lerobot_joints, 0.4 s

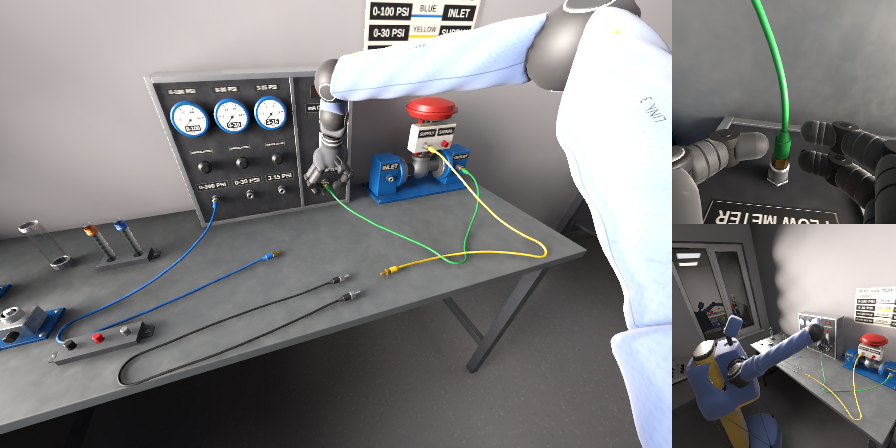R joints 115 18 -114 85 -67 14 49, 926 -21 98, 24 7 -97, -33 95 -2, 27, tips 0 -26 158, 15 24 160, -15 24 160. Torso joints 555. Base. Head -3 36. Camera 145 -8 522, 80 -4 -59, -5 -100 0
{"j1.pos": 115.4, "j2.pos": 18.0, "j3.pos": -114.2, "j4.pos": 85.0, "j5.pos": -66.7, "j6.pos": 13.8, "j7.pos": 49.1, "grip.pos": 18, "thumb_x.pos": 0.0, "thumb_y.pos": -25.5, "thumb_z.pos": 158.3, "index_x.pos": 15.2, "index_y.pos": 23.9, "index_z.pos": 159.9, "middle_x.pos": -15.2, "middle_y.pos": 24.2, "middle_z.pos": 160.1, "t1.pos": 555.4, "forward.pos": 0.0, "left.pos": 0.0, "turn_left.pos": 0.0, "pan.pos": -2.9, "tilt.pos": 36.0}

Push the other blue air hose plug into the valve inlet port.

{"j1.pos": 119.6, "j2.pos": 21.3, "j3.pos": -111.7, "j4.pos": 93.8, "j5.pos": -70.5, "j6.pos": 13.6, "j7.pos": 58.7, "grip.pos": 17, "thumb_x.pos": 0.0, "thumb_y.pos": -26.0, "thumb_z.pos": 158.3, "index_x.pos": 15.2, "index_y.pos": 23.4, "index_z.pos": 159.9, "middle_x.pos": -15.2, "middle_y.pos": 23.3, "middle_z.pos": 160.0, "t1.pos": 555.5, "forward.pos": 0.0, "left.pos": 0.0, "turn_left.pos": 0.0, "pan.pos": -2.8, "tilt.pos": 36.0}
